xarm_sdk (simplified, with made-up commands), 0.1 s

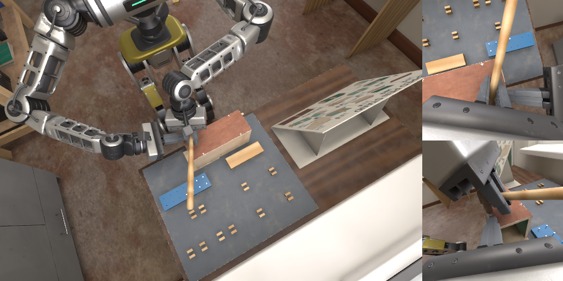R 463 -87 145, 16 90 -41, 98 -17 1, 0. L 499 -63 162, 34 -12 -93, -46 -89 -5, 12. Base. Camera 754 -88 806, -33 11 -94, 47 88 -6
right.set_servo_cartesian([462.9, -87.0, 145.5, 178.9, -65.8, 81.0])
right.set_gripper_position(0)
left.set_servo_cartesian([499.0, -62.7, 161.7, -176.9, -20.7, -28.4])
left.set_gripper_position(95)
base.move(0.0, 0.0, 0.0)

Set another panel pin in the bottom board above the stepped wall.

right.set_servo_cartesian([463.8, -86.9, 141.5, 179.4, -65.4, 80.6])
left.set_servo_cartesian([501.1, -62.6, 159.8, -177.1, -20.9, -28.3])
left.set_gripper_position(0)
base.move(0.1, 0.0, 0.0)
